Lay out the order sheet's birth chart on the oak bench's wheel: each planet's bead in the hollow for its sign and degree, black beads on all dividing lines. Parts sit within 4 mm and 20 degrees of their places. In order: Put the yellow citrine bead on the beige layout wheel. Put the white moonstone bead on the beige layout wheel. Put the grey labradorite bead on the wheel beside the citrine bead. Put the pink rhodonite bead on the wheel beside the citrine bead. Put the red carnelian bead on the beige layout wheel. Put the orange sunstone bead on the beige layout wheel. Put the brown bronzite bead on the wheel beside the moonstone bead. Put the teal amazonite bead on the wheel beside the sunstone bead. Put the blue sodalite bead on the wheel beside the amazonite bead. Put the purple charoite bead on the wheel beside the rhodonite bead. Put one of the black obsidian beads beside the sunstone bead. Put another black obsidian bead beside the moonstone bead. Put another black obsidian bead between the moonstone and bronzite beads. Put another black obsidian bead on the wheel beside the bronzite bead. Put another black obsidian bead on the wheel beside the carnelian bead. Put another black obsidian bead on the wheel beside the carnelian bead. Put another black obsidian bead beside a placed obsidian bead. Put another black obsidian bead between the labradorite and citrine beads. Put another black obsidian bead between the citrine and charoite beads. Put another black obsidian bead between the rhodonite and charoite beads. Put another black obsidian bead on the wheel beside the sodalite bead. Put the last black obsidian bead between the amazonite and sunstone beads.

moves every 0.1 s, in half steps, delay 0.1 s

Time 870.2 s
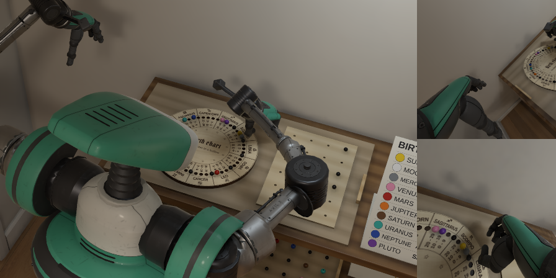C546 R555843585500600500571500570011t517529606i517566608m506543574r490540566l479539559e569783488 L435782597500600500445500416096t515512623i521394624m504394625r487393622l472396602e362779537

R596498442e552498427
R598498441e546500426
R598498441e540498425
R598500441e534498427
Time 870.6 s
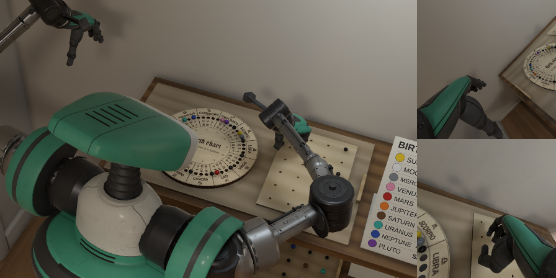C546 R575843573500600500571500570011t517529606i517566608m506543574r490540566l479539559e580782473 L435782597500600500446500416096t515512623i521394624m504394625r487393622l472396602e362779537

R596500442e528500429
R595502443e523502435
R587506446e518502439
R574514453500500500500
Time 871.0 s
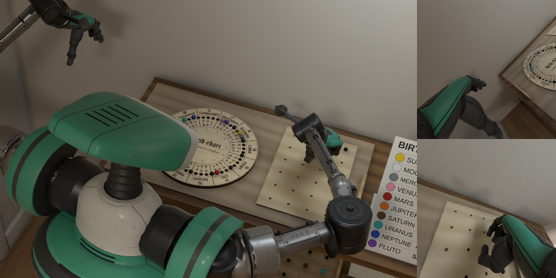C546 R596843560500600500571500570011t517529606i517566608m506543574r490540566l479539559e587782457 L435782597500600500445500416096t515512623i521394624m504394625r487393622l472396602e362778537

R558514464
R538512478
R524508488
R513506494
